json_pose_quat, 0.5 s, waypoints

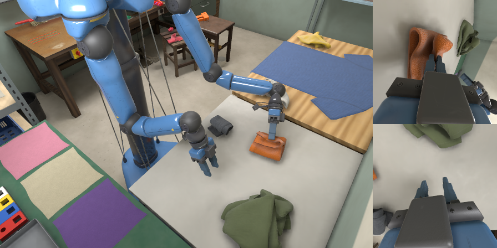R 516 -158 251, 42 0 -91, 0 -100 0, 40. L 625 182 191, 35 -73 -58, 8 -59 80, 7. Base. Camera 780 -615 1047, -44 53 -72, 79 61 -3
{"right": {"position": [0.516, -0.158, 0.251], "rotation": [0.001, 0.976, -0.001, 0.216], "gripper": 0.040}, "left": {"position": [0.625, 0.182, 0.191], "rotation": [0.435, 0.882, 0.117, 0.139], "gripper": 0.007}, "base": [0.000, 0.000, 0.000]}

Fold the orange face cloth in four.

{"right": {"rotation": [0.002, 0.976, -0.001, 0.218]}, "left": {"position": [0.625, 0.186, 0.188], "rotation": [0.436, 0.881, 0.117, 0.139]}}
